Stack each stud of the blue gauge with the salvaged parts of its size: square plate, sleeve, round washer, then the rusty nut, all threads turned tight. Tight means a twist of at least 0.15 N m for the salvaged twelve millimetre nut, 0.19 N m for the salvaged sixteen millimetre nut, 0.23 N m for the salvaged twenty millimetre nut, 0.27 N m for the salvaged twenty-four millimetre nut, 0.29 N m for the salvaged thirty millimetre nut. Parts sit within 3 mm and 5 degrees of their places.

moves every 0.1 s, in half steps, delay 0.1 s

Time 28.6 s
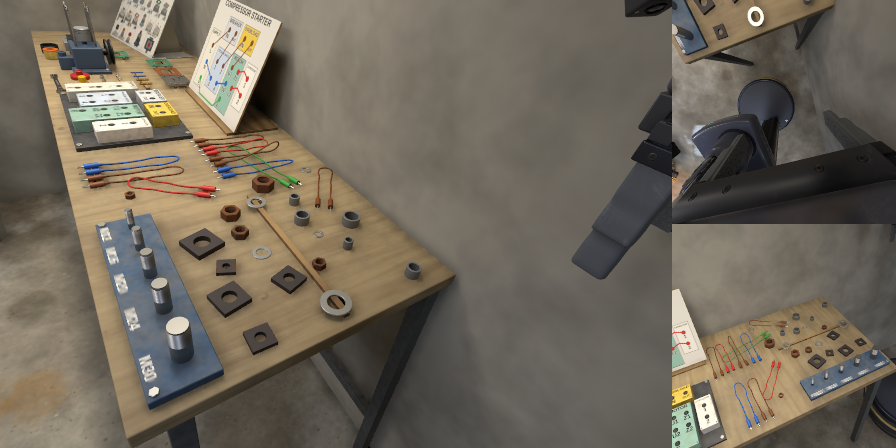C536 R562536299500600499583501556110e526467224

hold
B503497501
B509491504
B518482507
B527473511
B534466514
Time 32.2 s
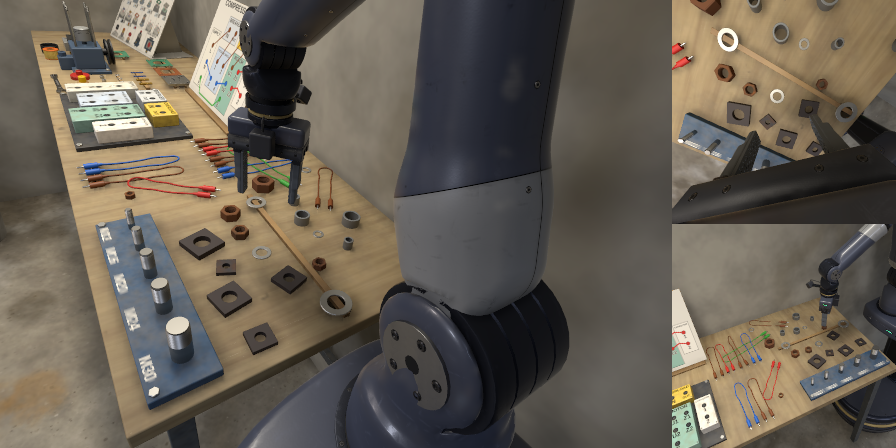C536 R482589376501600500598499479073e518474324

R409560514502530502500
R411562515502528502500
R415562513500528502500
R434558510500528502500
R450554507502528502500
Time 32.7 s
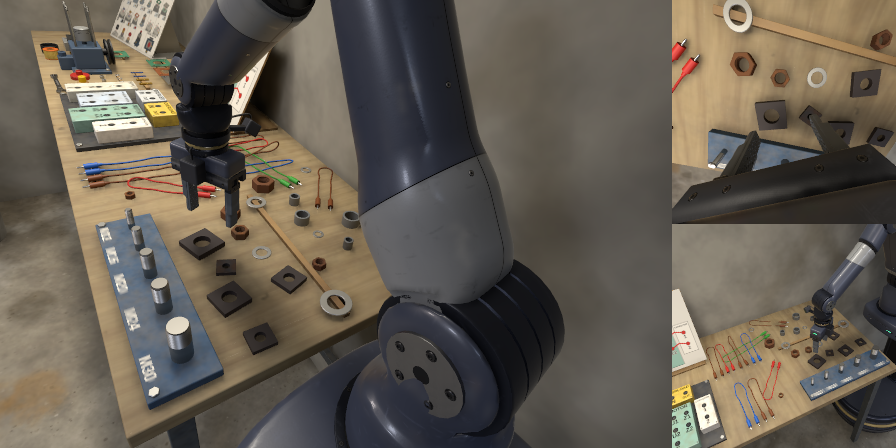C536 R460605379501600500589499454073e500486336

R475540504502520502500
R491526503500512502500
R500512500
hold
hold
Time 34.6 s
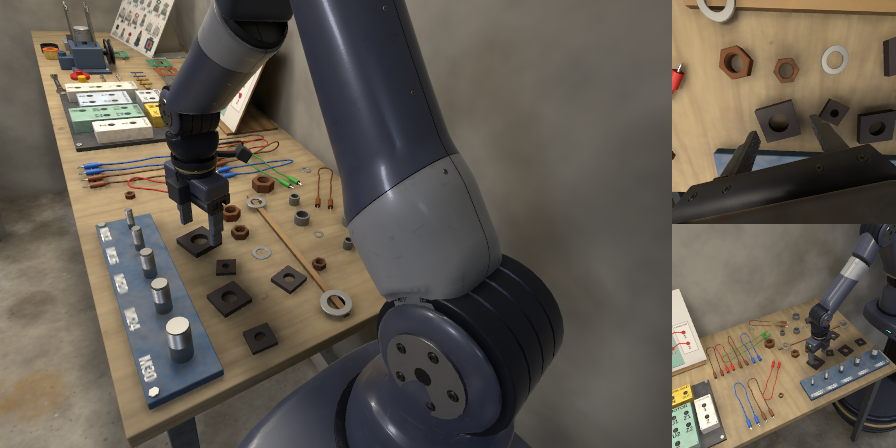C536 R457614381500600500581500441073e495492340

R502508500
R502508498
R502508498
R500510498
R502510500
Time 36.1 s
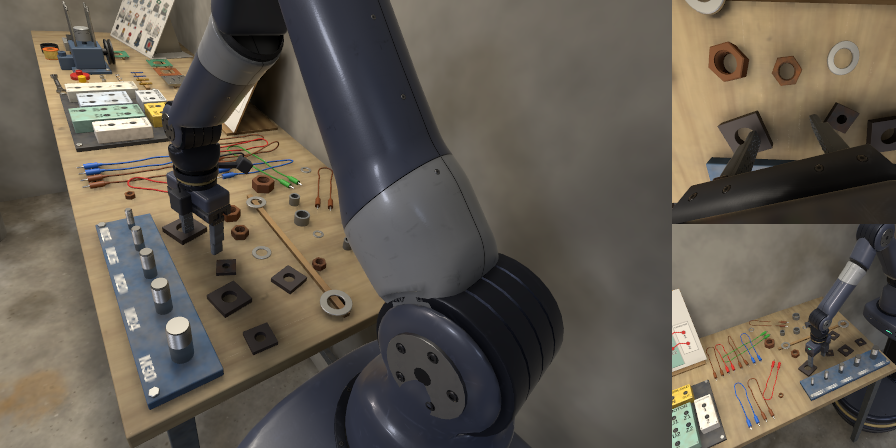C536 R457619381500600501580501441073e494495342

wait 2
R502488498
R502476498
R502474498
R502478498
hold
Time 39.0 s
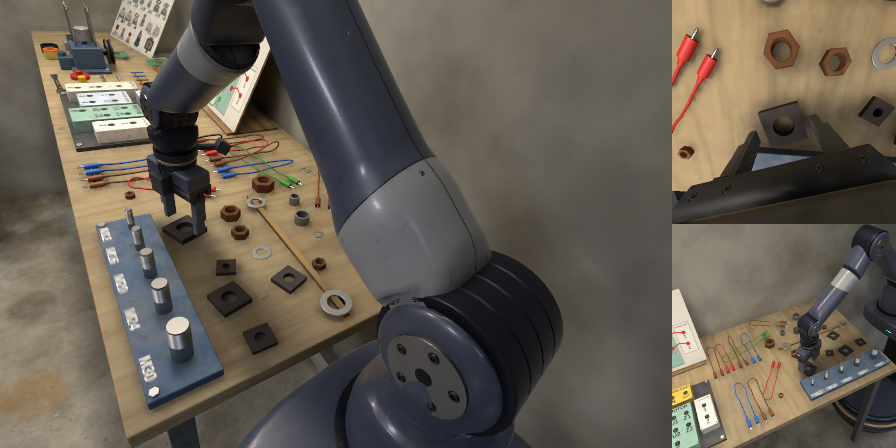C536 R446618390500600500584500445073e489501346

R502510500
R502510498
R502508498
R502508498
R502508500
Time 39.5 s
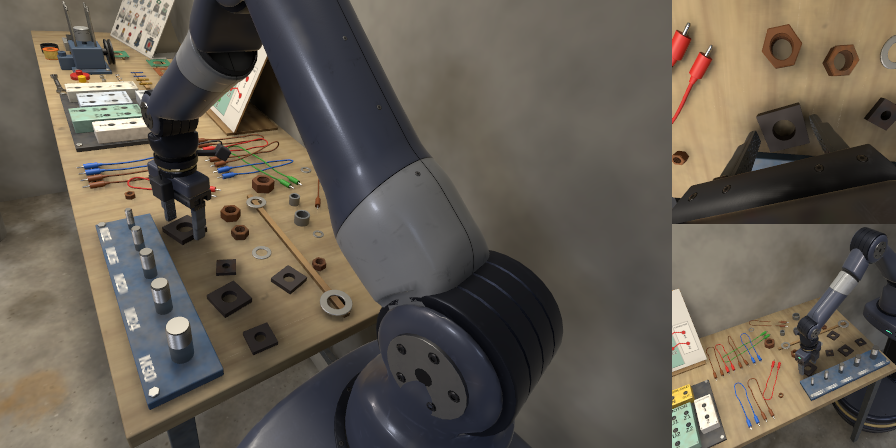C536 R446621390500600500584500445073e488503347

hold
R502500500
R502498498500500500460
R502500498500500500460
R502498498500500500460
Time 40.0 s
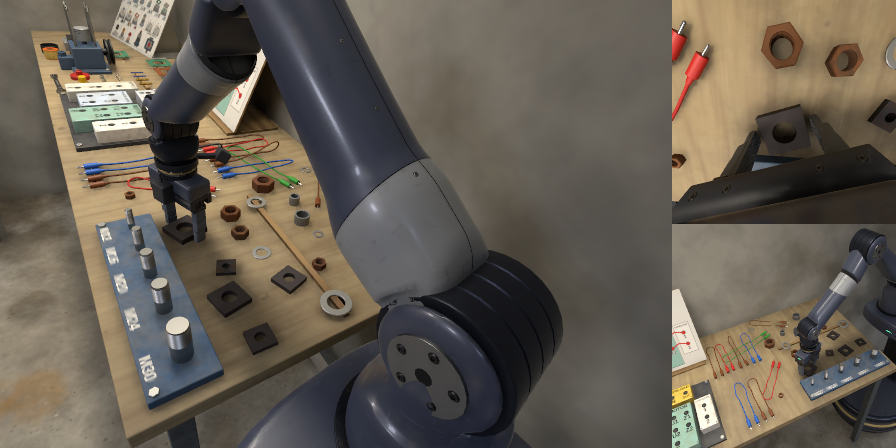C536 R446622391501600500584500445067e488503347

R502498498500500502460
R502498500500500502490
R502498500500500500490
R502498500500500500490
hold
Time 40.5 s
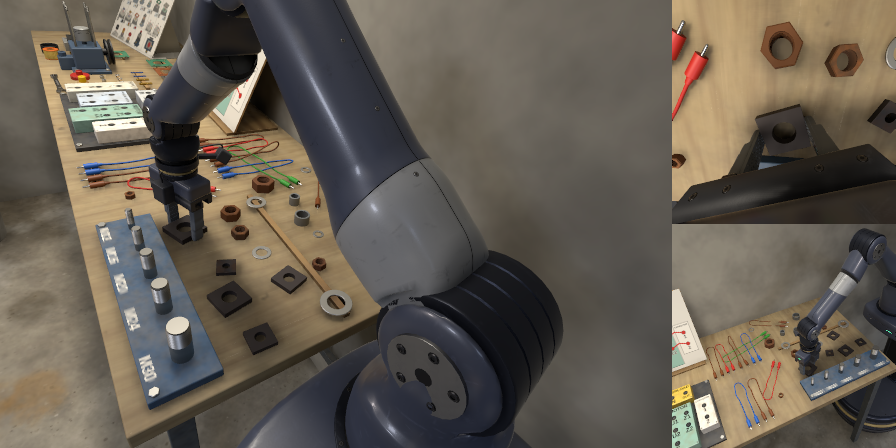C536 R446622391500600500584500445058e488503347

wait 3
R500486498
R503472496502498500500
R506448485502490500500
R510432471500478500500
R516432448500468500500
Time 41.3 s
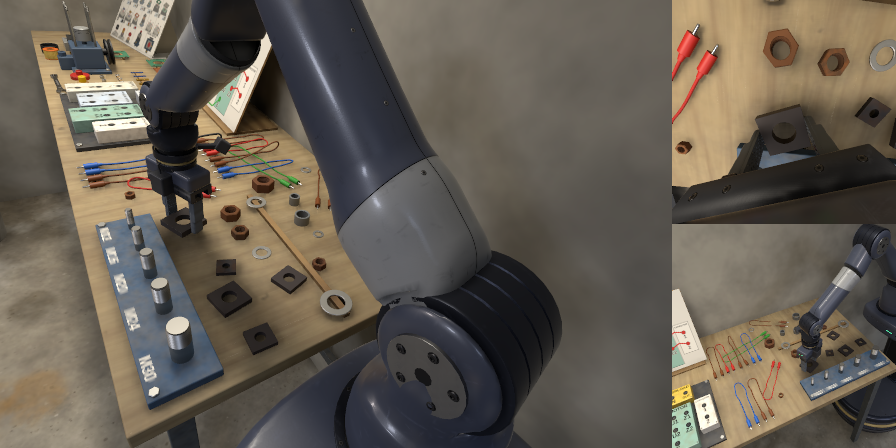C536 R447612388500600501588500452058e491496342

R521444426500464500500
R525458417500464500500
R528466411498464498500
R528472409498462498500
R528476407500462500500
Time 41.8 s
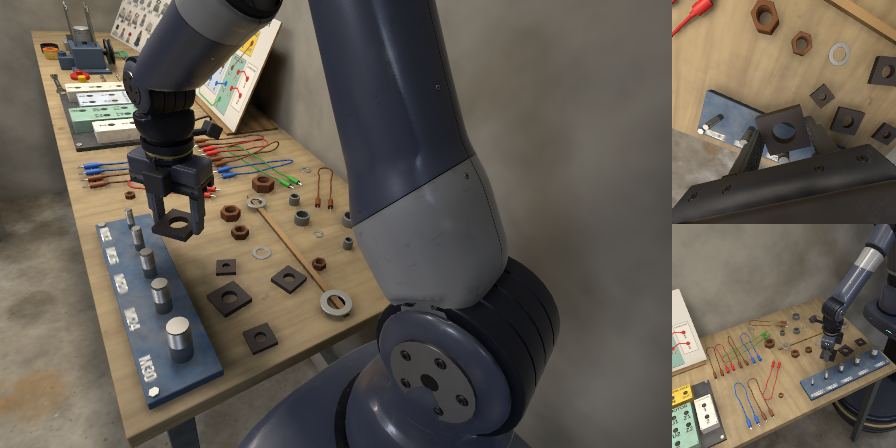C536 R454601365500600501599500485058e499482327

R528478407500462500500
R530476408498462500500
R528476409498464500500
R528476407500462500500
R529480405500462500500
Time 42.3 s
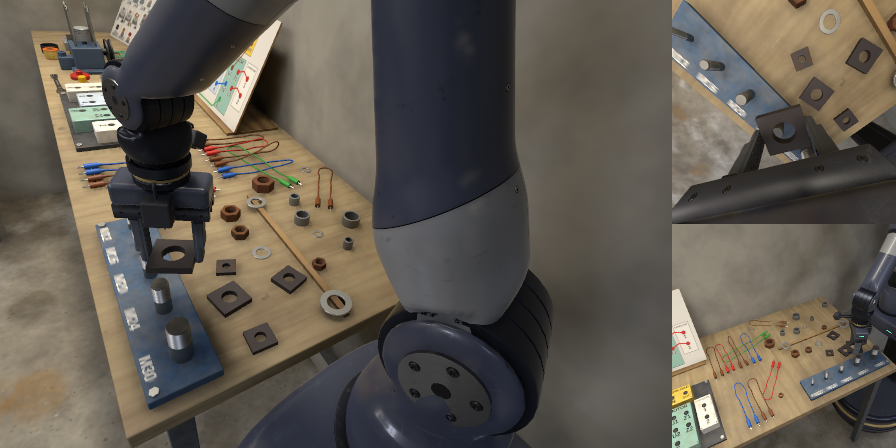C536 R461595340500600501598500521058e510473311

R528486407498462500500
R527502417498462498500
R520518434498464498500
R512526459500470500500
R506524485500476500500
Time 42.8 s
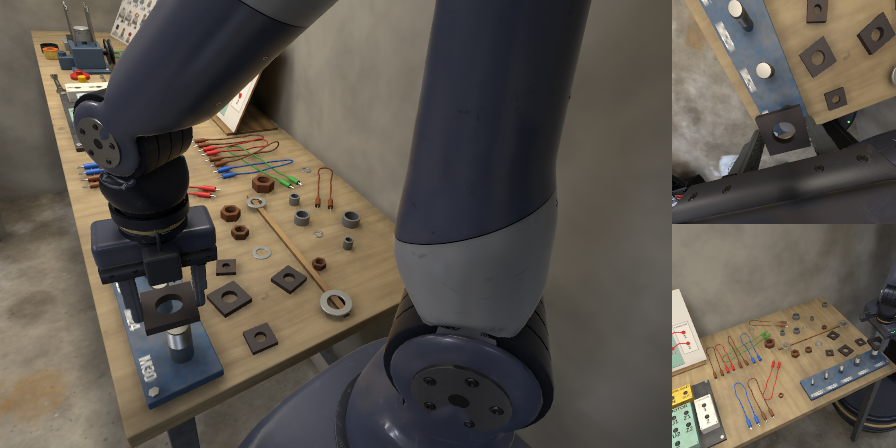C536 R467597321500600501585499552058e514470303

R503516496
R500508500498496500500
hold
hold
hold
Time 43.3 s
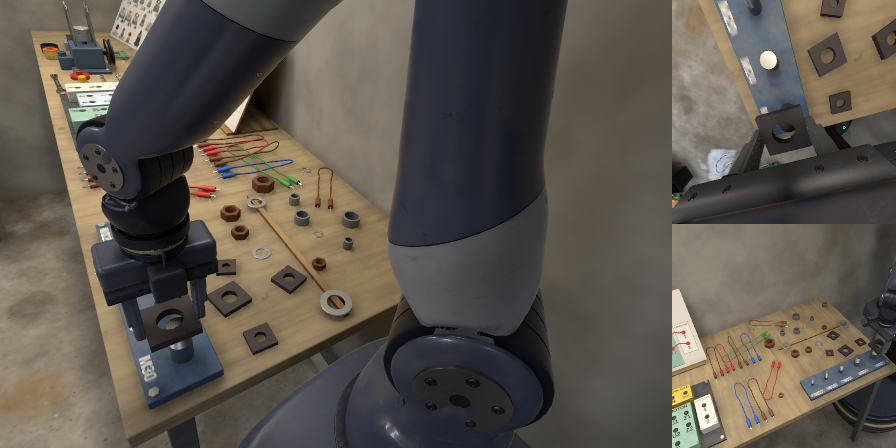C536 R467600321500600500582500557058e511471304

R507498505
R513500510
R509502507
R504502503
hold
hold
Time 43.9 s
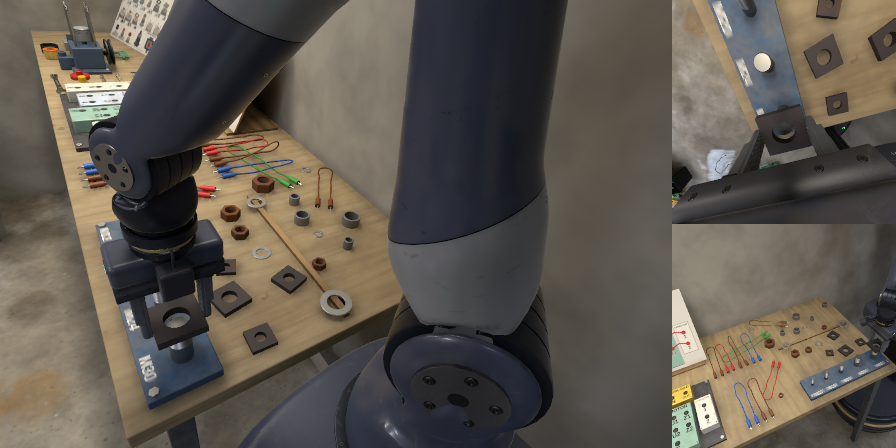C536 R468601322501600500582500557058e512471305

hold
R502500502
R500502502
R500504500
R502506500
R502510500
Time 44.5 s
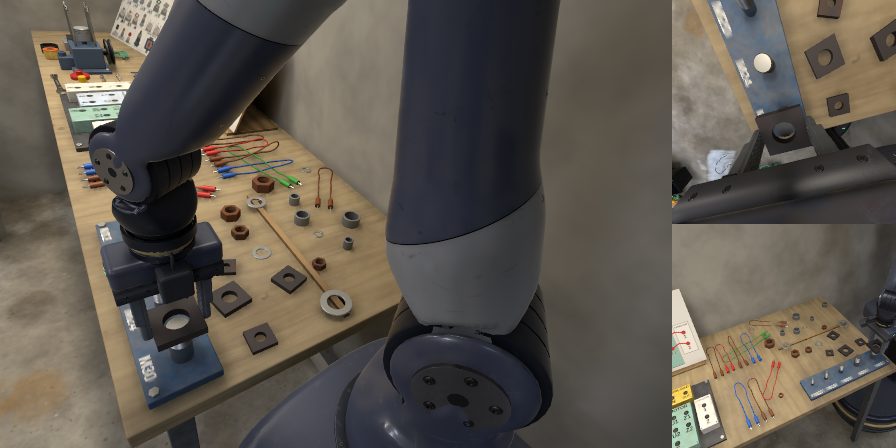C536 R468602322500600500582500557058e510472305

R502510500
R502510500
R502508500
R502508500
R502510500
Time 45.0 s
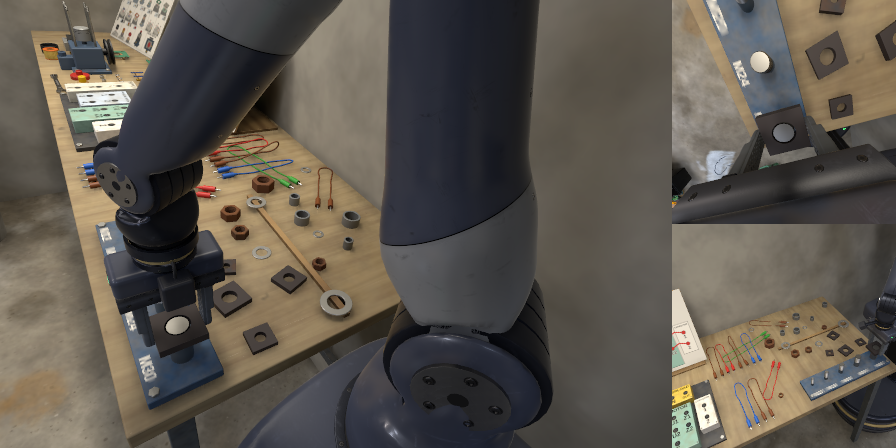C536 R468605322500600500582500557058e507473306

R502510500
R502508500
R502508500
R502510500
R502510500
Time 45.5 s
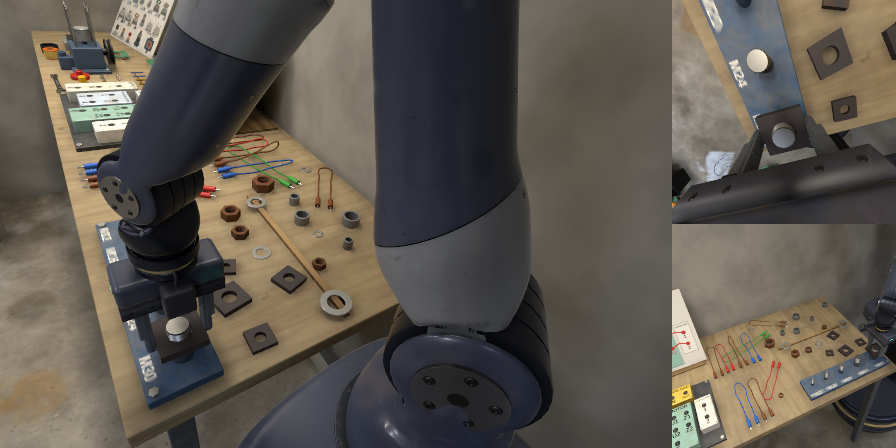C536 R468609322500600500582500557058e504474308

R502508500
R502508500
R502510500
R502510500
R502508500
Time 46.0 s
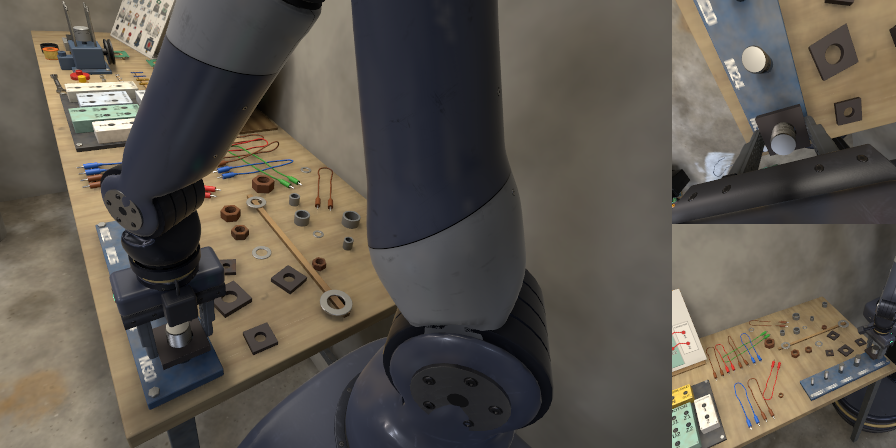C536 R468612322501600500582500557058e501476309

R500508500
R500510500
R502510500
R502508500
R502508500
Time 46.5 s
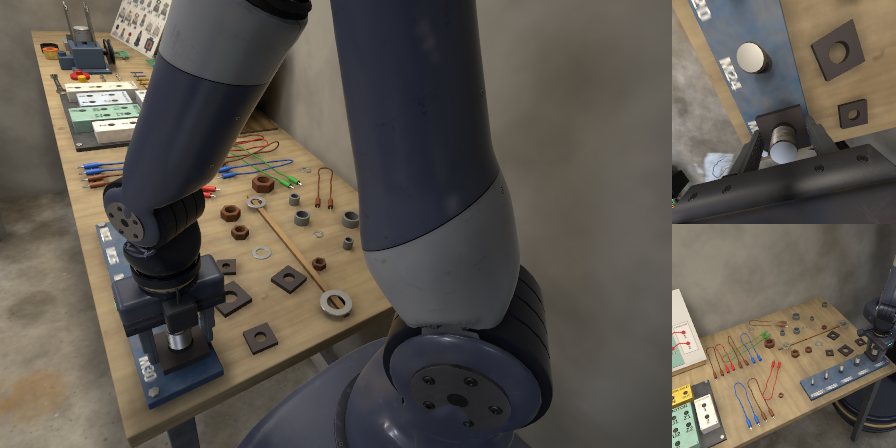C536 R468615322500600500582500557058e498478310

R502508500
R502510500
R502508502
R502506502
R502502500
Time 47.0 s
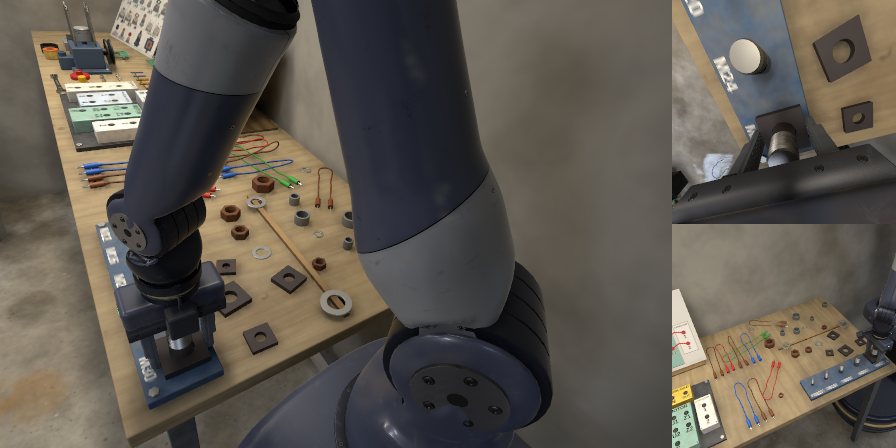C536 R468618322500600500582500557058e495479311

hold
hold
R502502500502500500510
hold
R502502500500500500500
hold
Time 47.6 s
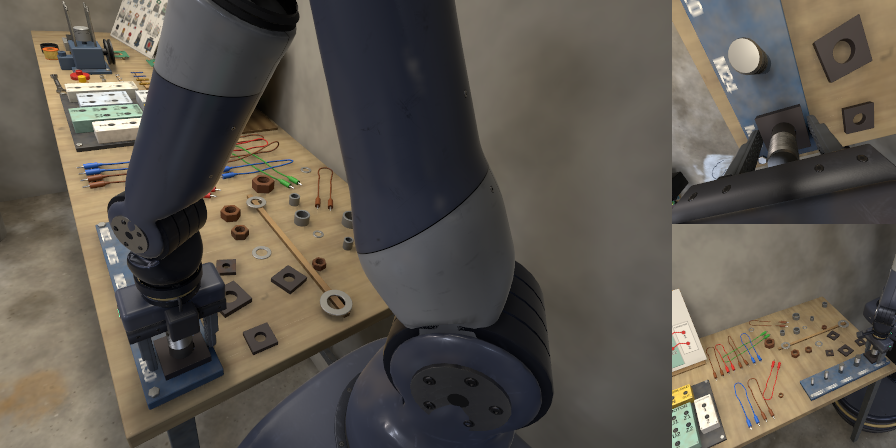C536 R468618322500600500582500557068e495479311

hold
hold
R502482500
R502464500
R502440498
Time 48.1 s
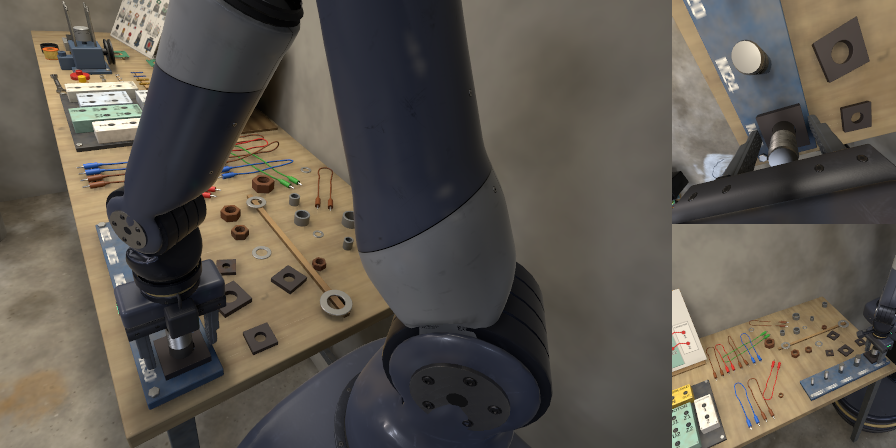C536 R468614322500600500582500557068e499477310

R504422503
R513428518
R527450536500502500485
R543474563
R558492584
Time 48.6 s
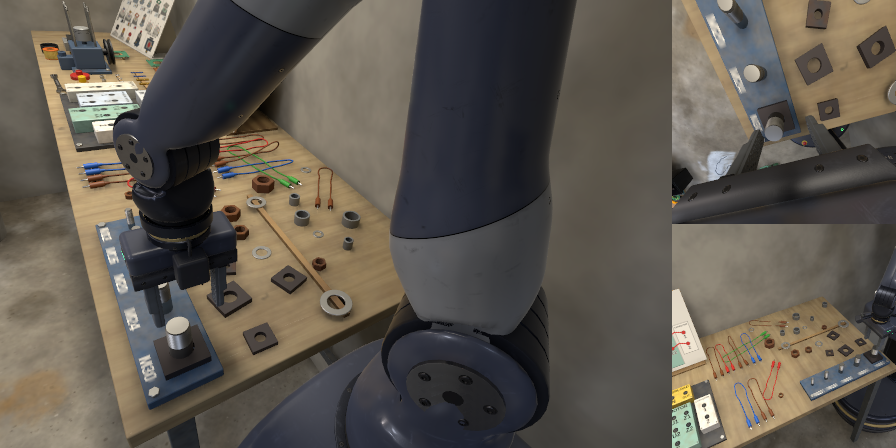C536 R474599330500600500583500556054e516470307

R565504593
R565508593
R566510595502502498500
R566512595
R565512593
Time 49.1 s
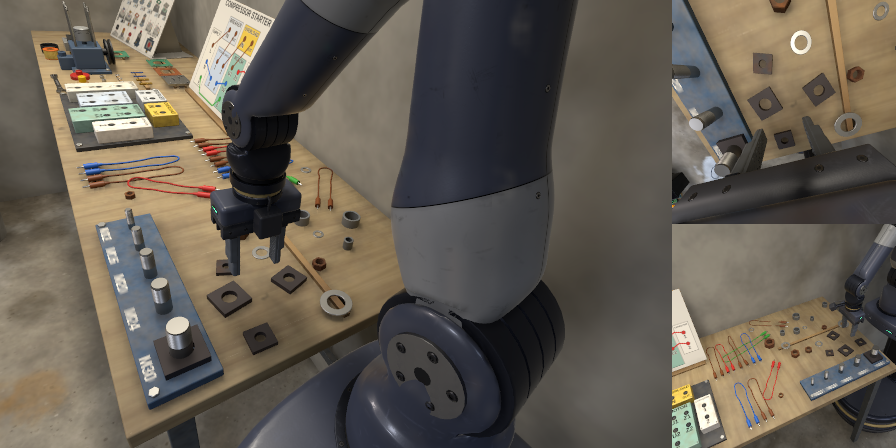C536 R491601355499600500583501556053e520472318

R564510595
R564510595
R566510595502502498500
R565510593
R565510593
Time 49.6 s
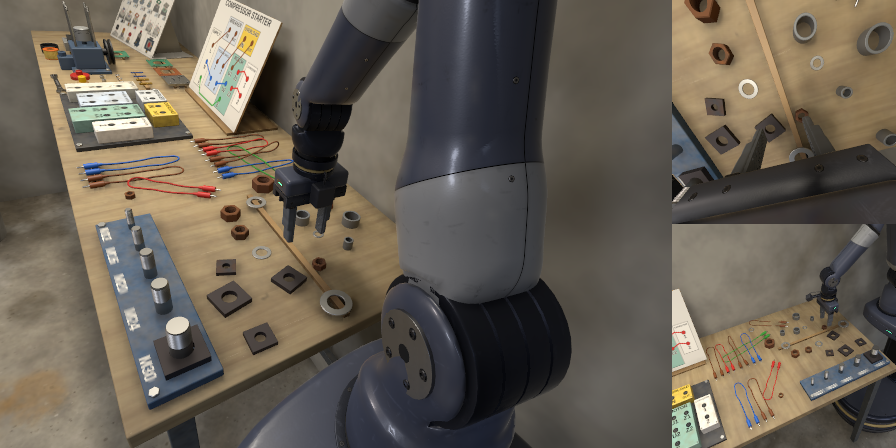C536 R508604380499600500584501555053e525476333

R565512593
R565512593
R563512593500502498500
R561516590
R553524575
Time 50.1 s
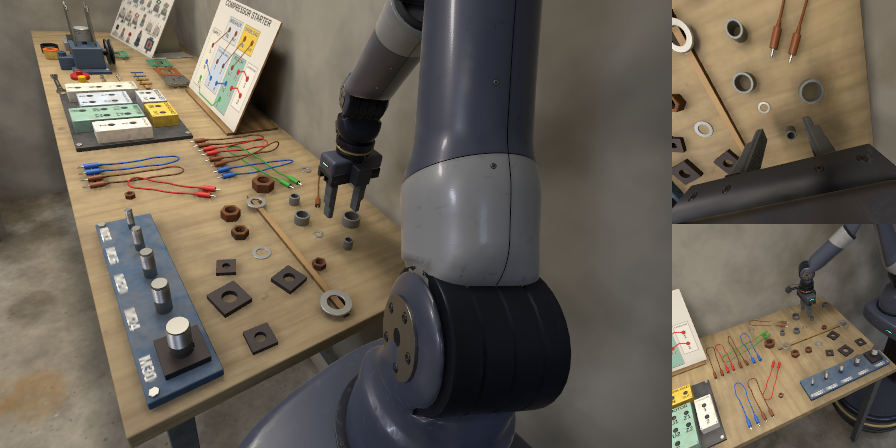C536 R524607405500600499584501554053e532485349

R542528559
R525528536
R508522513
R502512502
hold
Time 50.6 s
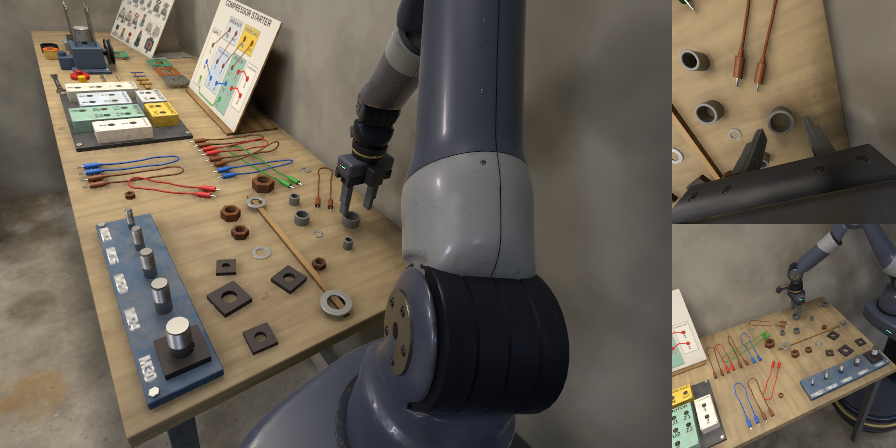C536 R530613413500600500584500554053e534492357

R500500498
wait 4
R498498498
hold
hold
hold
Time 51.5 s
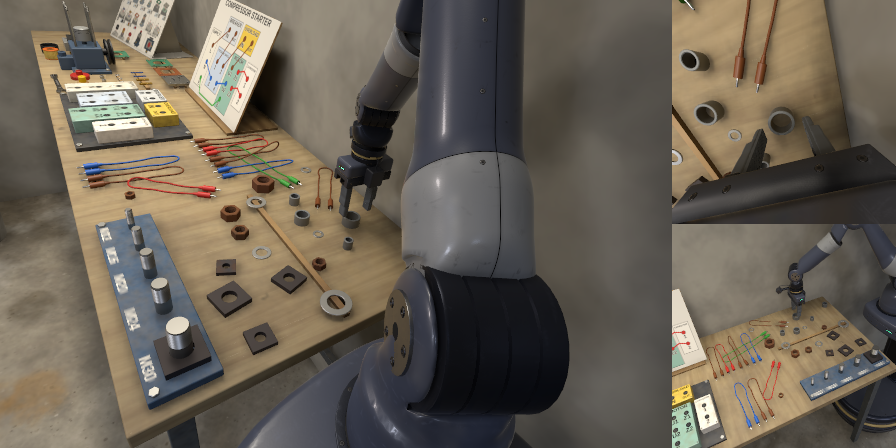C536 R530613413500600500584500554053e534492357

R500502500
R498506500
R496508499
R494508499
R496508499
R498508500
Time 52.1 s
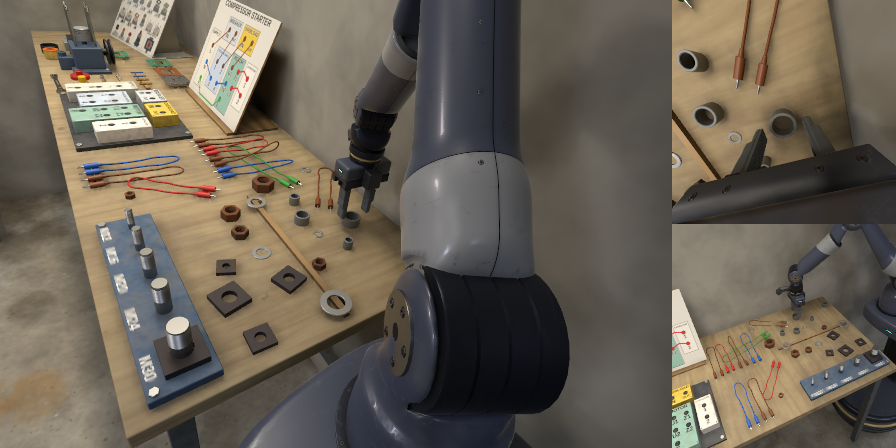C536 R529615413500600500584500554053e533493358

R500510500
R500510500
R500508500
R500508498
R500508498
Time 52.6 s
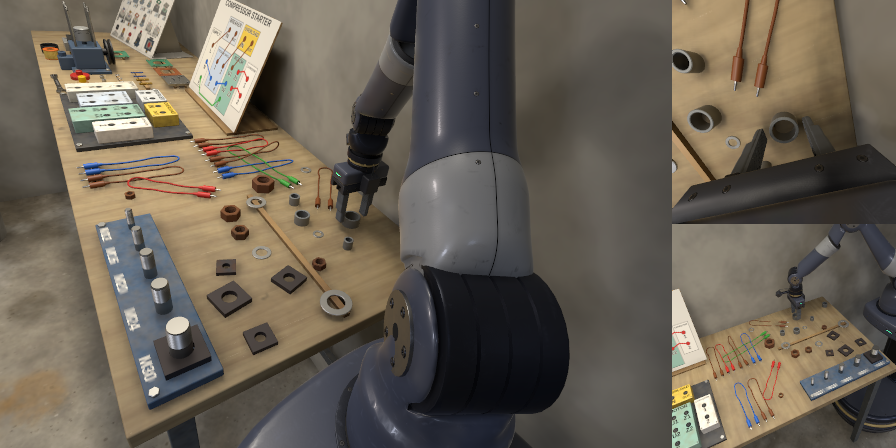C536 R529618414500600500584500554053e533494359

R500508498
R500508498
R500510498
R500508500
R500502500
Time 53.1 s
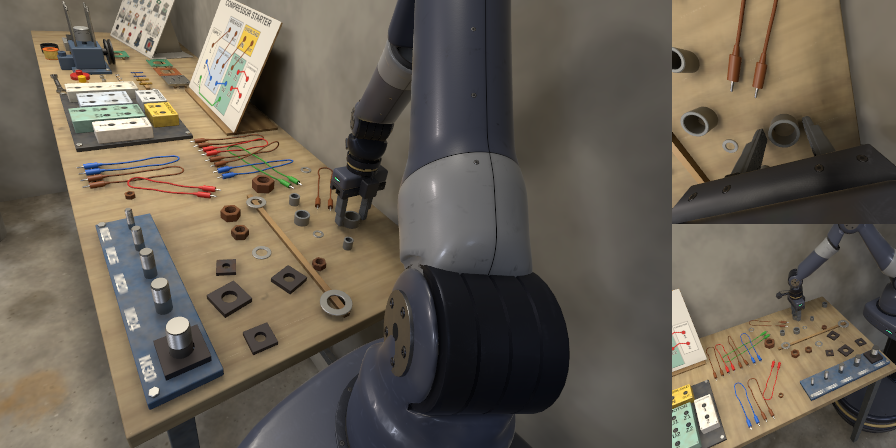C536 R529621413500600500584500554053e533496361

hold
R500498498502502500460
R500498498502502500460
R500498498500500500460
R500500498500500500460
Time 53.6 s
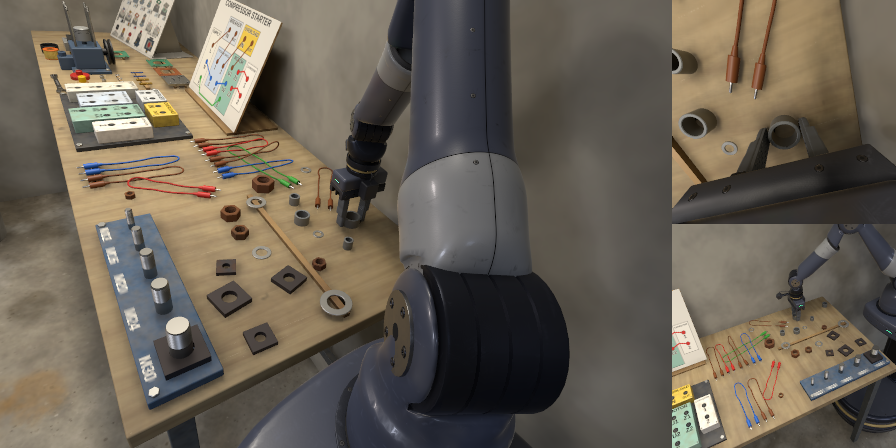C536 R529621413500600501585500553039e533496361

R500500498500500500500
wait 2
R500486498
R497472493
R484460473500498500500
R467458448
